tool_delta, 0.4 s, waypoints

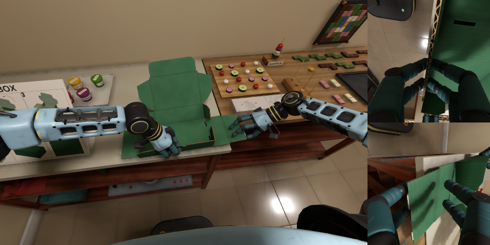R 225 562 347, -72 68 -11, -68 -73 -9, 48, tips 18 -32 131, 19 32 131, -19 32 131, -19 -32 131. L -37 544 265, 40 92 4, -24 6 97, 0, tips 18 9 128, 19 -4 129, -19 -10 128, -19 3 129. Base. Head -7 55. Camera 605, 0 82 58, 100 0 0

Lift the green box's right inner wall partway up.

R502560504517500500501t500500500i500500500m500500500r500500500 L504502517499507499501t500482490i500530477m500530481r500469476 B500500500
